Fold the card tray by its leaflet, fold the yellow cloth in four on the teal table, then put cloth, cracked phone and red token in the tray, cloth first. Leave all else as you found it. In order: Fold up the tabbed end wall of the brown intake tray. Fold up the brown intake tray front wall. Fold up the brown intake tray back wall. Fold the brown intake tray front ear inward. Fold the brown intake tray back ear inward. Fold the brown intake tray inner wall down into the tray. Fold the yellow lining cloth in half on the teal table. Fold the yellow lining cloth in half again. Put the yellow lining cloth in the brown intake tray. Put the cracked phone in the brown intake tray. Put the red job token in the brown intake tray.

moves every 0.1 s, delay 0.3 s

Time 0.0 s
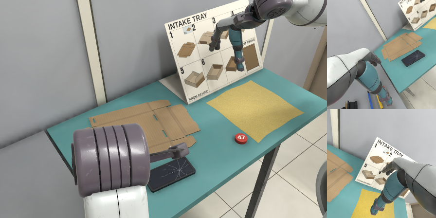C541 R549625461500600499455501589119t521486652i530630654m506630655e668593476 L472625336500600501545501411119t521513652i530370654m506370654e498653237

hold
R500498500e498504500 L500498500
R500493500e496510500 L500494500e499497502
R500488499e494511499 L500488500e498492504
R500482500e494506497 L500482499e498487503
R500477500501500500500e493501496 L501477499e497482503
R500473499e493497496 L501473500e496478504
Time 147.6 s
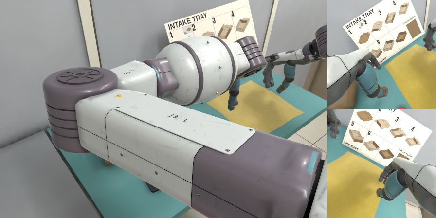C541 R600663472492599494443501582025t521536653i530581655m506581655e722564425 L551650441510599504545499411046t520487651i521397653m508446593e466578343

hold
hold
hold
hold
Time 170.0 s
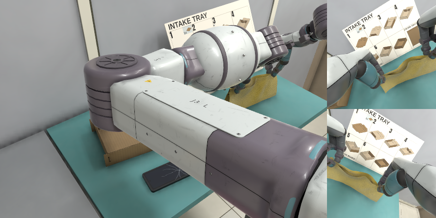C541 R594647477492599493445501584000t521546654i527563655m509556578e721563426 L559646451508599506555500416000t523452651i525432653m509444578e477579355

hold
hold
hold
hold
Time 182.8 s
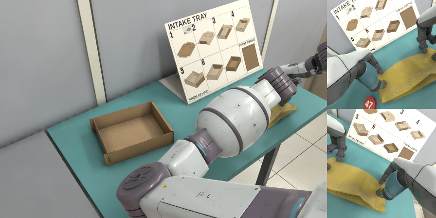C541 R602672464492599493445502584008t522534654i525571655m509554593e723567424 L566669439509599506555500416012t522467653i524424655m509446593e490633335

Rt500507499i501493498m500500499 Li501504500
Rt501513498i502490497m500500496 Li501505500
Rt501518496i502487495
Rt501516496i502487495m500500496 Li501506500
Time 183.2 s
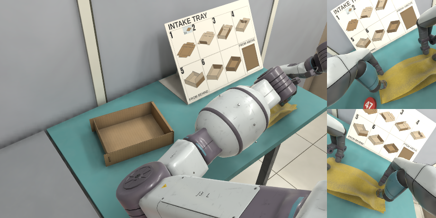C541 R601672464492599493445501584007t522532653i525565655m509554593e723567424 L566669440509599506555500416012t522468653i524427655m509446593e490633335

Rt501515497i502488495m500500496 Li501507499
Rm500500496 Lt500499500i501508499
Rt501515496i503487494m500500496 Li501508498
Rt501515496m500500496
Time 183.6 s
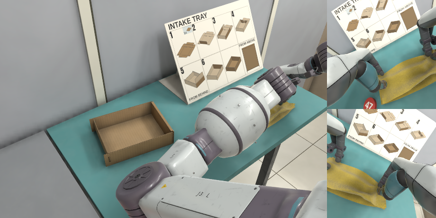C541 R601672464492599493445501584000t522540652i526558653m509554589e723567424 L566669440509599507555501417011t522468653i525429656m509446593e490633335

Rm500500496 Lt500496500
Ri495493497m500500496 Lt501490498i501508497m500500497
Ri495494497m500501497 Lt501483496i502513495m500501496
Ri496491496 Lt501484496i502513495
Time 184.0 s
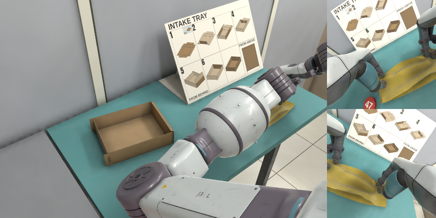C541 R601672464492599493445501584000t522543652i532556653m509554584e723567424 L566670439509599506555501416005t522467653i525437655m509446593e490633335

Ri500488494m500501499 Lm500500496
Rt505511497 Lt501486497m500500496
Lt500484496i502512495m500500496
Ri502488495 Lm500500496
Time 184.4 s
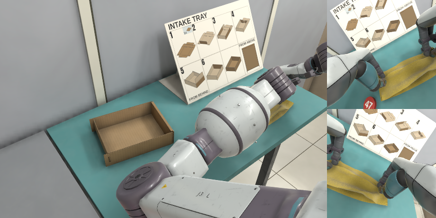C541 R601672464492599493445501584000t518546651i528557653m509555579e723567424 L566670439509599506555500416000t522462652i526443653m509447589e490633335

Lt501483496m500500496
Lm500500496
Lm500500497
Lm500499498
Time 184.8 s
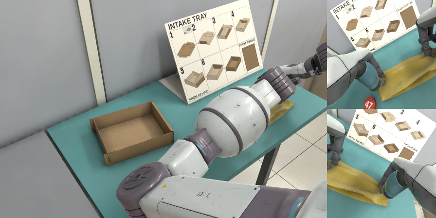C541 R601672464492599493445501584000t517546651i527557653m509556579e723567424 L566670439509599506555500416000t522461652i526443653m509446584e490633335

Lm500499498
Lm500498498
hold
hold
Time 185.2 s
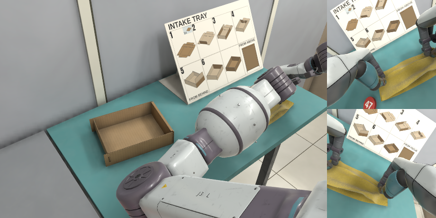C541 R601672464492599494445501584000t517546651i527556652m509556579e723567424 L566670439509599506555500416000t522461653i526443653m509446580e490633335

hold
hold
hold
Lt501483495
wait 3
R501497501 L500498501
R502489499 L502490500
R503479495 L505479497i502513494
R505473490 L507473492e498491507
R507471488 L508471489e498490508
R508471488 L508471488e500491508
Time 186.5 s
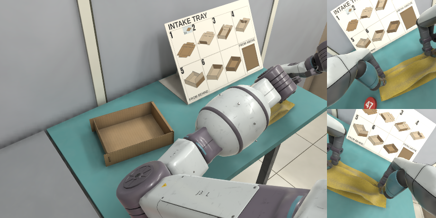C541 R601670464492599493445501584000t517545651i527556652m509556579e723566423 L566668440509599506555500416000t522461653i526442653m509444578e490632336

R508472488 L509472489e501493508
R508472489i501492497 L509471490e502492509
R508472489 L508471489e502492510
R508471489t506506499i500499499m500501497 L508470489e501489511
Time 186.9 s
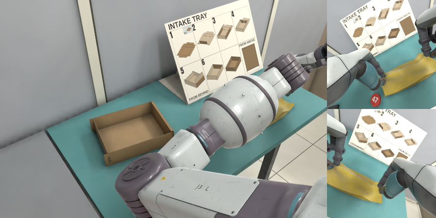C541 R604658459492599494445500584000t517545651i527556652m509556579e728559419 L569656435509599507555501416000t522459653i528442653m509444578e489629338

R507471488t504498501i499506502 L508471489e495477515
R506472489m500500501 L507472491e489465518
R504484494t504498500i500506502m500499505 L504482495e491473513
R502496498m500499507 Le497489506
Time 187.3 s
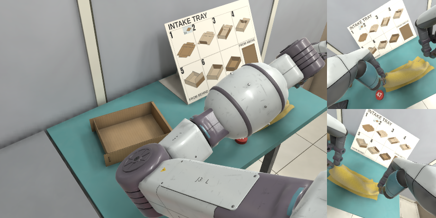C541 R607647455492599494445501584000t517545651i527556652m509556579e734552412 L572645431509599507555501416000t522459653i528442653m509444578e490625342

Rt502500500m500499505 L500501500
Rt502506499i501497499m500499503
Rt502513496i501491496m500499500
Rt502514496i501490496m500501498
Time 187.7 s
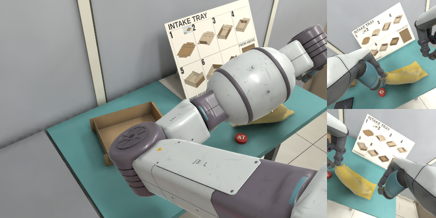C541 R609638451492599494445501584000t519542652i527559654m509555580e736548408 L575636427508599507555501416000t522459652i528442653m509444578e487616347

R501499499t501506498i500497498m500500496 L501499499
R501499499t501498501i499504501 L501499499
Rt501497501i499504501m500500499
Rm500500502
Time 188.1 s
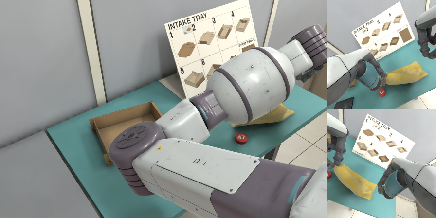C541 R609638452492599494445501583000t520545651i527558653m509555583e736548408 L575636427508599506555501416000t522459652i528442653m509444578e487616347

Rt500497501i499505502m500500510
Rt500501501i499504501m500500512
R500502499t500500501i498511501m500500509
R498506498t501497500i498514501
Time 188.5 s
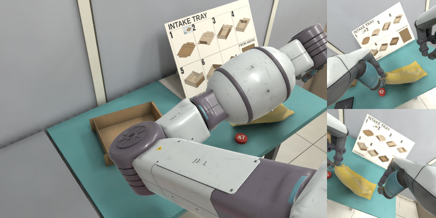C541 R609638451492599494445501583000t520543652i527562654m509555581e737548408 L575636427508599506555501416000t522459652i528442653m509444578e487616347

R497510497500500501500t501493500i498514500
R496512498t501490500i499511499
R496513497t500490500i498509499
R496512497499500500500t500489500i498510499
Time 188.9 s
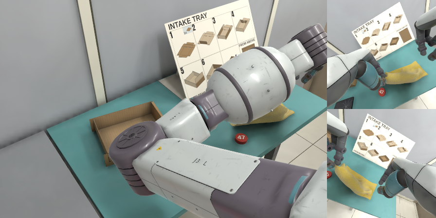C541 R609639451492599493445501583001t520542653i525573656m509554592e736549408 L575636427508599506555501416000t522459652i528442653m509444578e487616347

R496511497t500489500i498511500
R496512497500500501500t501490500i499510500
R496512497500500501500
R497512497
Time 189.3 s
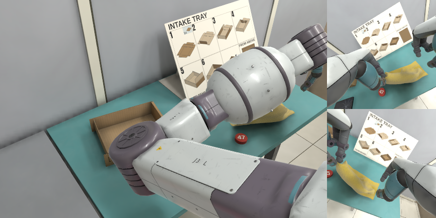C541 R607644450491599493445501583020t521530653i523586655m509554593e735551410 L575636427508599506555501416000t522459652i528442653m509444578e487616347

R497512498
R496512498t500499500
R496512497499500501500
R496512497
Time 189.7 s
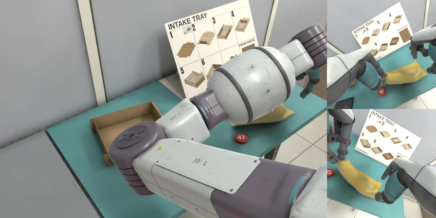C541 R606649449490599493445501584034t522521653i521596655m509554593e733553413 L575636427508599506555501416000t522459652i528442653m509444578e487616347

R497512497
R496511497
R497510497
hold
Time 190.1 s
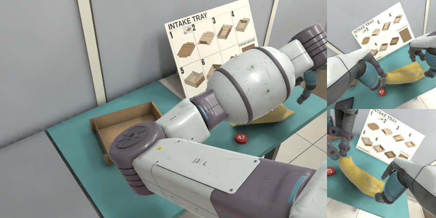C541 R604654448489599492445501584035t522520653i521596655m509554593e731556415 L575636427508599506555501416000t522459652i528442653m509444578e487616347

hold
hold
R500507500
R500515499
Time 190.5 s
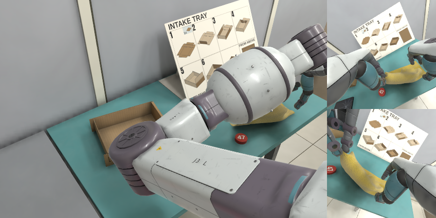C541 R603658447489599492445501584035t522520653i521596655m509554593e730558417 L575636427508599506555501416000t522459652i528442653m509444578e487616347

R501519499
R501518498
R500517498
R500516498
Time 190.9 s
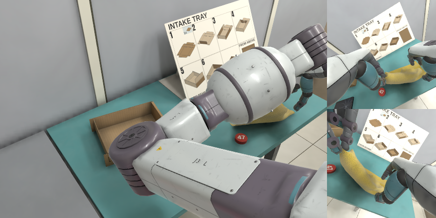C541 R603661446489599492445501584035t522520653i521596655m509554593e729559418 L575636427508599506555501416000t522459652i528442653m509444578e487616347

R501510499
hold
R500500500
hold
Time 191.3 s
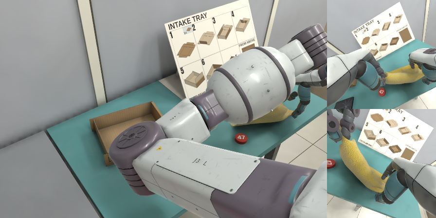C541 R603668446489599492445501584035t522520653i521596655m509554593e727562420 L575636427508599506555501416000t522459652i528442653m509444578e487616347

Rt500502500i500498500
Rt499505500i500495500
Ri500495500
Rt500504500i501495500
Rt501504500i501495500
Rt500504500i500495500
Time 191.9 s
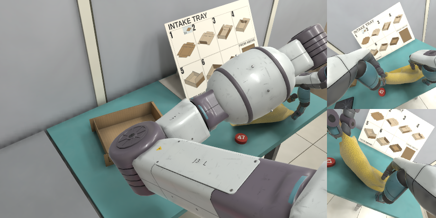C541 R603669446489599492445501584034t522521653i522595655m509554593e727562420 L575636427508599506555501416000t522459652i528442653m509444578e487616347

Rt500504500i500495500
Rt500504500i501495500
Rt500504500i501495500
Rt500504500i501495500
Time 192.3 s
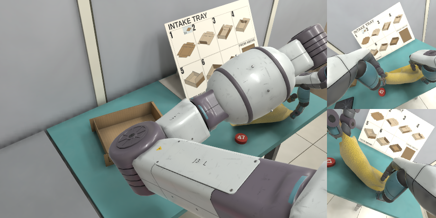C541 R603669446489599492445501584024t522527653i522588655m509554593e727562420 L575636427508599506555501416000t522459652i528442653m509444578e487616347

Rt500504500i500495500
Rt500504500i500495500
Rt500505500i500495500
Rt500505500i501495500
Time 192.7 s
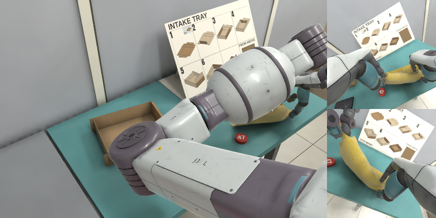C541 R603669446489599492445501584016t522531653i523582655m509554593e727562420 L575636427508599506555501416000t522459652i528442653m509444578e487616347

Rt500505500i501495500
Rt500505500i501495500
Rt499505500i500495500
Rt499505500i500495500
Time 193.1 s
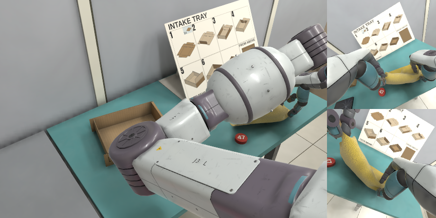C541 R603669446489599492445501584008t522537653i524576655m509554593e727562420 L575636427508599506555501416000t522459652i528442653m509444578e487616347

Rt500505500i501495500
Rt500505500i501495500
Rt500505500i501495500
Rt500505500i501494499
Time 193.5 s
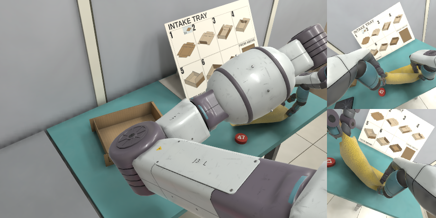C541 R603669446489599492445501584000t521543653i524570655m509554593e727562420 L575636427508599506555501416000t521459652i528442653m509444578e487616347

Rt500506500
Rt500507499
Rt500508498i500493498
Rt501514495i501487495m500500497
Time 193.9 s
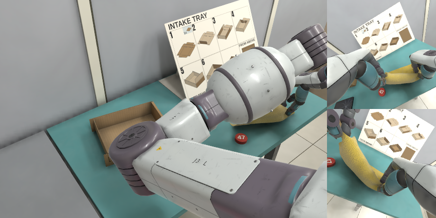C541 R603669446489599492445501584000t521547654i525566656m509554593e727562420 L575636427508599506555501416000t521459652i528442653m509444578e487616347

Rt502520493i503481493m500499496
Rt503521493i504479492
Rm500500496
Rm500500496
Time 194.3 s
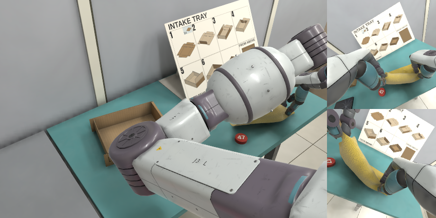C541 R603669446489599492445501584000t521548654i525566655m509554591e727562420 L575636427508599506555501416000t521459652i528442653m509444578e487616347

Rm500500496
Rm500500496
Rm500500496
Rm500500496
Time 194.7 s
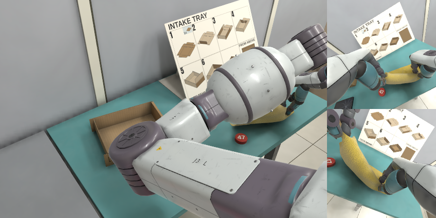C541 R603669446489599492445501584000t520550654i531564655m509554586e727562420 L575636427508599506555501416000t521459652i528442653m509444578e487616347

Rm500501497
Rm500501498
Rm500502498
hold
